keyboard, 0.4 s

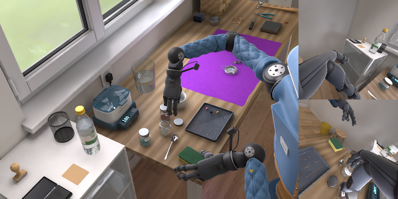R 18 987 1045, 0 100 0, -32 0 -95, 60, tips 17 8 124, 27 85 125, 6 85 124, -13 40 66. L 55 938 708, -52 59 62, 77 0 64, 96, tips 17 13 122, 29 -106 123, 6 -107 125, -13 -40 67. Camera 1847, -6 66 74, 100 10 0

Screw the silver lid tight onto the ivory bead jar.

R> d7 f32 w6 q7
